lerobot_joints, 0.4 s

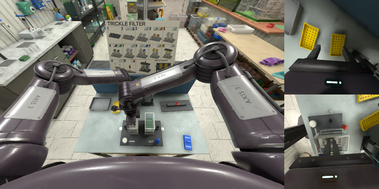R joints 99 -1 -114 100 -64 5 101, 362 57 156, 0 0 -100, 100 -1 0, 7. L joints 90 15 -123 70 -58 4 -6, 570 125 82, 10 5 -99, 44 -90 0, 74. Torso joints 871. Base. Head 0 52. Camera 133 1 725, 61 0 -79, 0 -100 0
{"right_j1.pos": 99.4, "right_j2.pos": -0.8, "right_j3.pos": -114.4, "right_j4.pos": 100.5, "right_j5.pos": -64.3, "right_j6.pos": 4.9, "right_j7.pos": 100.8, "right_grip.pos": 6, "left_j1.pos": 89.7, "left_j2.pos": 15.4, "left_j3.pos": -123.1, "left_j4.pos": 70.2, "left_j5.pos": -57.6, "left_j6.pos": 4.2, "left_j7.pos": -5.9, "left_grip.pos": 67, "t1.pos": 871.4, "forward.pos": 0.0, "left.pos": 0.0, "turn_left.pos": 0.0, "pan.pos": 0.0, "tilt.pos": 52.1}

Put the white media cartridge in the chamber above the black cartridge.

{"right_j1.pos": 99.3, "right_j2.pos": -0.9, "right_j3.pos": -114.4, "right_j4.pos": 100.4, "right_j5.pos": -64.3, "right_j6.pos": 4.8, "right_j7.pos": 100.8, "right_grip.pos": 20, "left_j1.pos": 89.7, "left_j2.pos": 15.4, "left_j3.pos": -123.1, "left_j4.pos": 70.1, "left_j5.pos": -57.6, "left_j6.pos": 4.2, "left_j7.pos": -5.9, "left_grip.pos": 67, "t1.pos": 871.3, "forward.pos": -0.1, "left.pos": 0.1, "turn_left.pos": 0.0, "pan.pos": -0.1, "tilt.pos": 52.1}
